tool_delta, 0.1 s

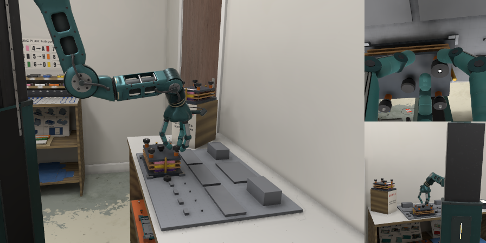R -8 325 972, 0 100 0, -34 0 -94, 35, tips 0 -25 152, 24 14 153, -21 12 152. Base. Camera 425, 1 24 97, 100 -3 0

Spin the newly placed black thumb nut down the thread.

R500509500500500500497i497498499m499500500 B500500500
